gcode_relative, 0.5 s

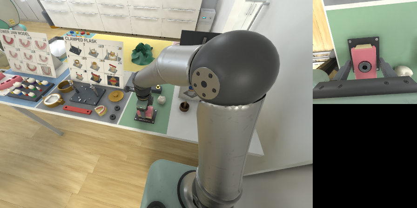R 352 308 57, 0 0 -100, 100 1 0, 72. Camera 5 166 606, 59 13 -80, 22 -98 0

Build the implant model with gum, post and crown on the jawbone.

G91 G1 X56.2 Y-6.8 Z47.1 A0.0 B0.0 C0.0 S40.3
